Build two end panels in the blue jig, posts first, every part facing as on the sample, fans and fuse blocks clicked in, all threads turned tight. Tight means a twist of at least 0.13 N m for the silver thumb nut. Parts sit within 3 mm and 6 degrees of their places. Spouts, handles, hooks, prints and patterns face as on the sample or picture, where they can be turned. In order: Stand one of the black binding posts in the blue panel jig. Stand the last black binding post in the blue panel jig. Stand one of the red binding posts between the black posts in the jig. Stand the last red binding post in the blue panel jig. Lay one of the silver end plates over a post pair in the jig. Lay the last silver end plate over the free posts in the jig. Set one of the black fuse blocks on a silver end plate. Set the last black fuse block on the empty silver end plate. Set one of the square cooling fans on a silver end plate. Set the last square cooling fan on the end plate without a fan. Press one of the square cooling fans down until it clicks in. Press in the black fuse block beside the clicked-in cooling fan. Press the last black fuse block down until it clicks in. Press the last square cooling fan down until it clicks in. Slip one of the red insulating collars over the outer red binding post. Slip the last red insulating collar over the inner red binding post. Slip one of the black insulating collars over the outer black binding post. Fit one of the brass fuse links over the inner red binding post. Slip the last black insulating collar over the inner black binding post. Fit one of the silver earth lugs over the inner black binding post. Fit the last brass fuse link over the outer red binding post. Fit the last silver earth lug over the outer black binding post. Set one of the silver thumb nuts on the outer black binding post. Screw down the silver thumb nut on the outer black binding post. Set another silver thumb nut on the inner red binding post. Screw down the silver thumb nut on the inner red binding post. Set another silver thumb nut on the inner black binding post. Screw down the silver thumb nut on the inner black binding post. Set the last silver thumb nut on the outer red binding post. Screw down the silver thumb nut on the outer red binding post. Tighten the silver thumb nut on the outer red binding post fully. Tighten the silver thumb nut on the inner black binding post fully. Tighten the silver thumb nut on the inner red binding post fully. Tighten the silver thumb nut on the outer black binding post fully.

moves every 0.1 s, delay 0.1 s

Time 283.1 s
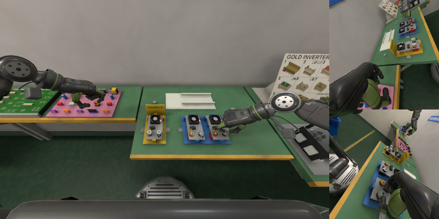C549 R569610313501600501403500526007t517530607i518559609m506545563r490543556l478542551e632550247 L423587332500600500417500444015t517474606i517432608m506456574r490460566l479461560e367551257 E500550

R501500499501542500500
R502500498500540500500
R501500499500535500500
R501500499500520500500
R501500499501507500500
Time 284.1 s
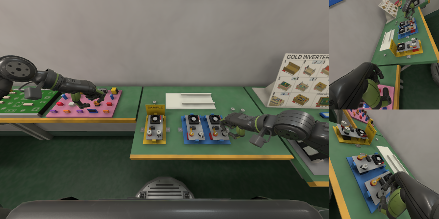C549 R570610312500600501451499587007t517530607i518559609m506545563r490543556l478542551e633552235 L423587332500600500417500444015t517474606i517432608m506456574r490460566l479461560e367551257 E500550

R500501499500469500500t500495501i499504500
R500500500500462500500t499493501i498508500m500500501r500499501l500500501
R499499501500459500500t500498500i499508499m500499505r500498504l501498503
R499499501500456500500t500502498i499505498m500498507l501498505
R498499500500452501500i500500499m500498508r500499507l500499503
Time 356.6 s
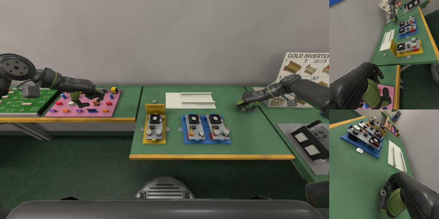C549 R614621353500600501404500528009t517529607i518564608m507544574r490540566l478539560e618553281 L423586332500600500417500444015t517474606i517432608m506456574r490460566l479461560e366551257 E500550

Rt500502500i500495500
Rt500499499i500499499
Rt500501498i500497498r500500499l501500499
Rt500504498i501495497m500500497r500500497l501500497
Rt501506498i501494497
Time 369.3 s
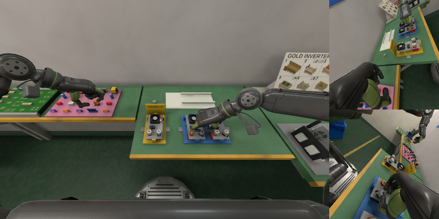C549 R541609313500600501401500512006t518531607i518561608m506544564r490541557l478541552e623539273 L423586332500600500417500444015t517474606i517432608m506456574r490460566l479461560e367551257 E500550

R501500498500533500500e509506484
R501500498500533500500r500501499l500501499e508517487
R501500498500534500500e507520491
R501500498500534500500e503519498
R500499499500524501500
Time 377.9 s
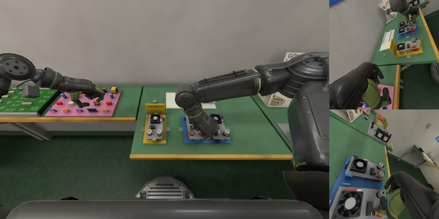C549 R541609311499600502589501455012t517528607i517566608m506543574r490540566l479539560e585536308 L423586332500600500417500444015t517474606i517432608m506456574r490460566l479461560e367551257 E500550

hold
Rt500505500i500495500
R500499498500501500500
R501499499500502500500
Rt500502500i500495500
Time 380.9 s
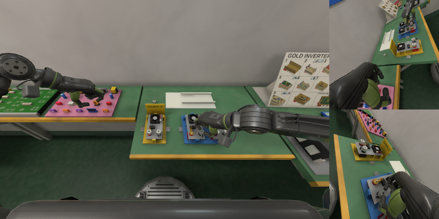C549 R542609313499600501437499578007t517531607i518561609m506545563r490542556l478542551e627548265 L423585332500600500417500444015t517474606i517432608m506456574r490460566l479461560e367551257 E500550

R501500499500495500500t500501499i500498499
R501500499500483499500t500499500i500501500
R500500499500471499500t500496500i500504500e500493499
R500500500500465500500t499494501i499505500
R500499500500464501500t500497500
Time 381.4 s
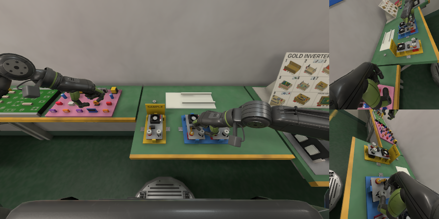C549 R542610313500600501417500555010t518529607i518563609m506545563r490542556l478542551e628547264 L423586332500600500417500444015t517474606i517432608m506456574r490460566l479461560e367552257 E500550

R499499500500463500500m500499504r500500503l501498502
R499499500501462500500m500500506r500499504l500499503e493510518
R499499499500457500500m500500506r500498507l501498506e489517525
R499500498500449500500t500501500m500500506l500500504
R498499498500443500500i500500499m500499505r500500504l500500502
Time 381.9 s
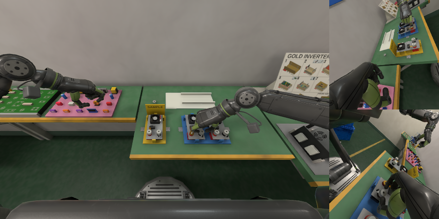C549 R541610313500600501401501485013t517527607i517566608m506545569r490541562l478540555e624550273 L423586332500600500417500444015t517474606i517432608m506456574r490460566l479461560e367551257 E500550

R498498499500440500500m500499504r500500502l500500502
R499499498500440500500r500500502e464502543
R500500498500441500500e461497540
R501500497501440499500r500500502l501500501e461492536
R501499497501440499500
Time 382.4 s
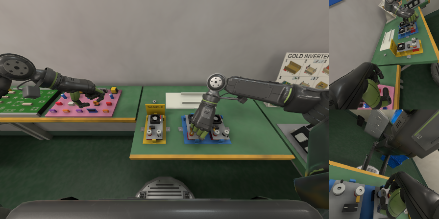C549 R540610312499600501468501405012t517528607i517566608m506543574r490541565l478540558e608552294 L423586332500600500417500444015t517474606i517432608m506456574r490460566l479461560e367551257 E500550

R501499498501441499500e466492524
R502500499500440499500l500499501e464476521
R503500499500441499500e466464516
R503499498500441499500e473467510
R502498498500454500500e480473505
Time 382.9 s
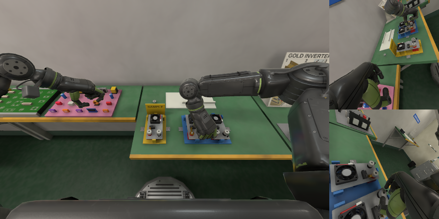C550 R541610311500600501571501430012t517528607i517566608m506543574r490541566l478539559e589542307 L423586332500600500417500444015t517474606i517432608m506456574r490460566l479461560e367552256 E500550

R502499499500478500500
hold
R501500499500500500500
hold
Rt500505499i501495500
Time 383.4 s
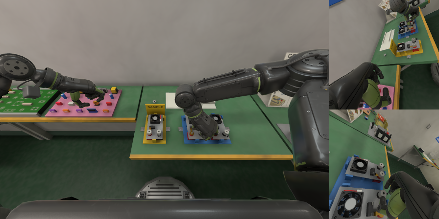C549 R541610311500600501589501455012t517528607i517566608m506543574r490541566l478539560e584535308 L423586332500600500417500444015t517474606i517432608m506456574r490460566l479461560e367551257 E500550

R500500499500501500500
R501500499500502501500t500504500
R501500499500502501500t500498500i500495500
R501500499500515500500t500499499i500498499r500500499
R500500500500538500500t500502498i500497498m500500498r500500497l501500498e508503497
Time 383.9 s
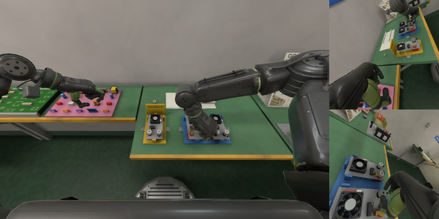C549 R541610311499600501587501451007t517530607i518561608m506543574r490541566l478539560e585535308 L423586332500600500417500444015t517474606i517432608m506456574r490460566l479461560e367551257 E500550

R500500500500554500500m500500497
R500499501500558500500t501504499i501496499m500500497r500500497l501500497
R500499500500559501500t501504499i501494498m500500497r500500497l501500497e531507484
R500499500501559501500i501493498m500500497
R501499500500559500500t501505498i501492497m500500497r500500497l500500498e536502475
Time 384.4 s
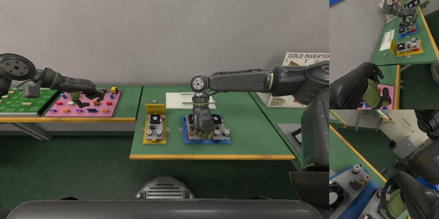C550 R540610311500600501505501400006t518531606i518561608m507544570r490540562l479539556e595539303 L423586332500600500417500444015t517474606i517432608m506456574r490460566l479461560e367551256 E500550

R501500500500559501500t500506497m500500497r500500497l500500498
R501500501500559501500e538501465
R502500500500559500500m500500497r500501497l500501498
R502500500500558500500e533498459
R502500500501555500500
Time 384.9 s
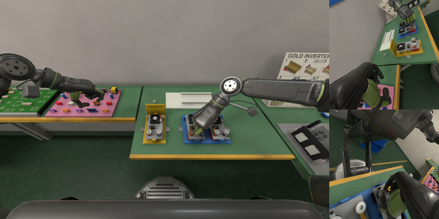C549 R541610313500600501408501460006t517531607i518561608m507544565r490541558l479540553e617539282 L423586332500600500417500444015t517474606i517432608m506456574r490460566l479461560e367551257 E500550

R502500500501551501500t501506497m500501498r500501498l500501499
R502500499500543501500
R502500499500535500500e507493482
R501500499500532500500r499501499l500501499e506497486
R501500498500532500500e508509486
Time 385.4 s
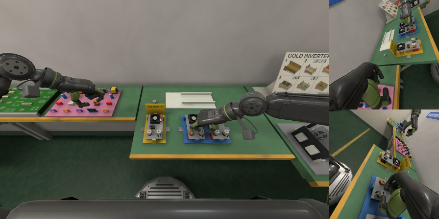C549 R541610313500600501404500529006t517531607i518561608m507545563r490542556l478541552e624537270 L423585332500600500417500444015t517474606i517432608m506456574r490460566l479461560e367551257 E500550

R501500498500532500500e506518490
R501500499500533500500e504521495
R501500499500531500500e503520499
R501499500500520500500
R500499500500508500500
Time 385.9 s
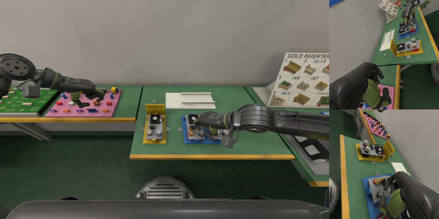C549 R542610312500600501435499576006t517531607i518561608m507545563r489542556l478542551e627545265 L423586332500600500417500444015t517474606i517432608m506456574r490460566l479461560e367551257 E500550

hold
hold
R501500499500498500500t501505498i501494497
R501500499500495500500t500502499i500498499
R501500499500484500500t500499500i500501500
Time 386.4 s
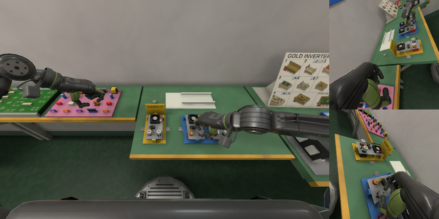C549 R542610313499600501436499577006t517531607i518561608m507545563r489542556l478542551e627546265 L423586332500600500417500444015t517474606i517432608m506456574r490460566l479461560e367551257 E500550

R500500500500472499500t500496501i500503500
R500500500500466500500t499495500i499505500e497493504
R500499500500464500500t500497500
R500499500501464500500m500499503r500499502l500499501
R498499500501464501500m500500506r501497503l501497503e495511515
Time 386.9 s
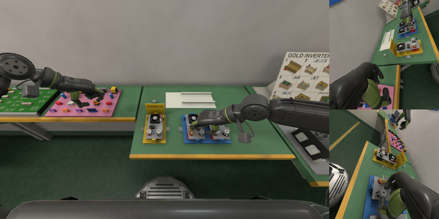C549 R542609313500600501406500533013t517527607i517566608m507545563r489542556l478542551e626543266 L423585332500600500417500444015t517474606i517432608m506456574r490460566l479461560e367551257 E500550

R498499499500461500500m500498507r500498506l500499504e490517522
R499500498500452500500m500500506r500499504l501499503
R499499498500445500500i500500499m500500505r500500503l500501504
R499498499500442500500r500500502l501499504
R499499499500441500500m500500502r500500502l501499504e466499543
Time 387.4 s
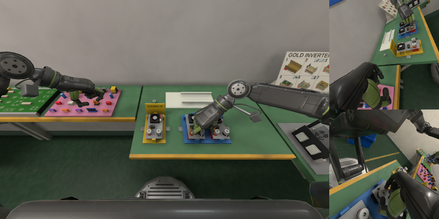C549 R541609312500600501413500450013t517527607i517566608m507544572r490540562l478540556e619548280 L423585332500600500417500444015t517474606i517432608m506456574r490460566l479461560e367551257 E500550

R499500498500440500500r500500502
R500500498500440499500m500500501r500500502e460494537
R501501497501440499500r500500502e460491532
R502499498501440499500r500500502
R502499498501441499500e468491520
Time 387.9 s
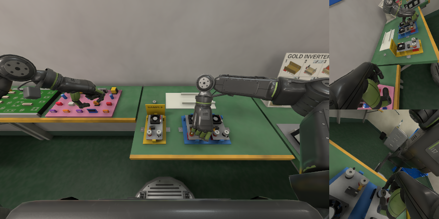C550 R540610311499600501506501400013t517527607i517566607m507544574r490540565l479539559e600548300 L423586332500600500417500444015t517474606i517432608m506456574r490460566l479461560e367551256 E500550

R502499498501441499500e469479516
R502499498500441499500e470470512
R502499498500448499500e476471507
R502499499500470500500
hold
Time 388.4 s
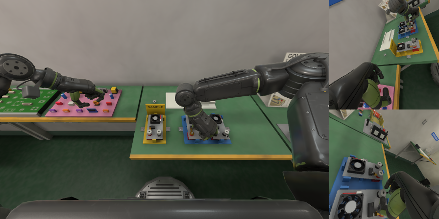C549 R541610311500600502588501453013t517527607i517566607m507544574r490540566l479539559e585537308 L423586332500600500417500444015t517474606i517432608m506456574r490460566l479461560e367551257 E500550

hold
R501500499500500500500
R501499499500500500500t500505499i500495500
R500499499500501500500
R501500499500502500500
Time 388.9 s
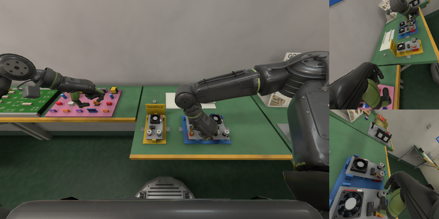C549 R541610311500600501589501455010t517529607i518564608m507544574r490540566l479539559e584536308 L423586332500600500417500444015t517474606i517432608m506456574r490460566l479461560e367551257 E500550

R501500499500502500500t500502500i500495500
R501500499500509500500t500498500i500499500
R500500499500530501500t501501499i501497499m500500499r500501499l500501499e507502497
R500500500500550501500t501504498i501496498m500500497r500500497l501500497
R500499501500559500500t500502499i500498499e523506490
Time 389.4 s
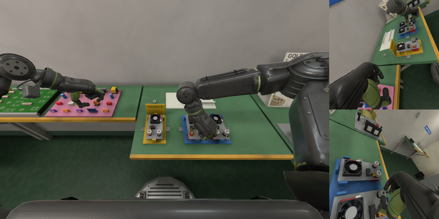C549 R541610311499600501571501429007t517530606i518561608m507544574r490540565l479539559e586536308 L423586332500600500417500444015t517474606i517432608m506456574r490460566l479461560e367551257 E500550

R500499500500559500500t500504498i500495498m500500497r500500497l501500497
R500499500500559500500t501504498i501494497m500500497r500500497e533504481
R500499500500559501500t501505498i501493497m500500497l500500498
R501500501500559501500t501506498m500500497r500500497l500500498e538503471
R501500500500559500500t500506497i501492496m500500497l500501498
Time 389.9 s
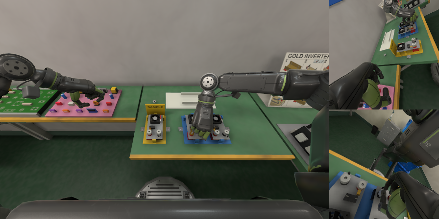C550 R540610312500600501468501405006t518531606i518561608m507544569r490540561l479539555e601540299 L423586332500600500417500444015t517474606i517432608m506456574r490460566l479461560e367551256 E500550

R502499500500559500500m500500497r500501497l500501498e537500462
R502500500501559500500
R502500500501556501500m500500497r500501498l500501498
R502499500500553501500e525496461
R502499500500545501500
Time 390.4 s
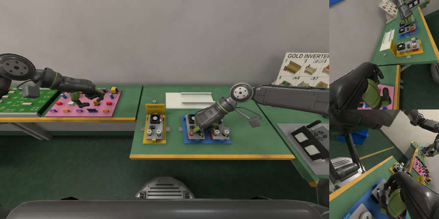C549 R541610313500600501401500483006t517531606i518561608m507544564r490541557l479541552e620540279 L423586332500600500417500444015t517474606i517432608m506456574r490460566l479461560e367551257 E500550

R501500500500537500500m500501499r499501499l500501499
R501500499500533500500
R501500499500533500500e508507485
R501500498500533500500r500502499e508518487
R501500499500533500500e505521493
